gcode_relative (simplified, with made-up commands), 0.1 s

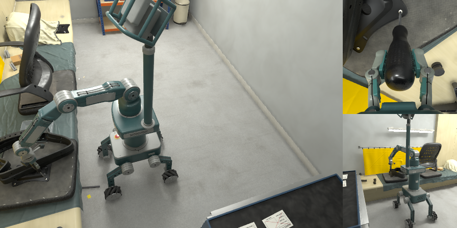R 648 158 267, 0 -1 -100, -72 70 -1, 31. Base. Camera 192 1013 1569, -28 -59 -75, -94 33 9

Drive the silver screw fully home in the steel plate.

G91 G1 X-0.3 Y0.8 Z0.0 A0.0 B-0.1 C12.0 S0.0
